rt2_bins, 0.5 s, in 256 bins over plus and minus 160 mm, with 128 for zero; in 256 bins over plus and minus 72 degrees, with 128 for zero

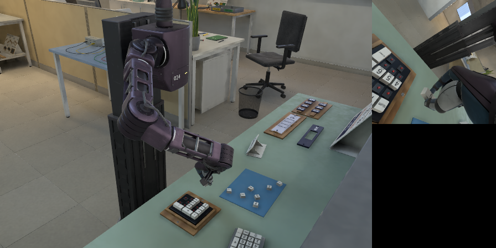R 351 -191 842, 8 30 -95, -95 32 2, 5, tips 12 26 105, 13 51 106, 5 36 60, -8 34 53, -18 33 48. Base. Camera 735 -940 1502, -47 75 -47, 85 53 1

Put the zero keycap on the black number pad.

0 97 88 110 128 128 144 255 128 128 128 128 128 128 128 128 128 128 128 128 128 128 128 128 128 128
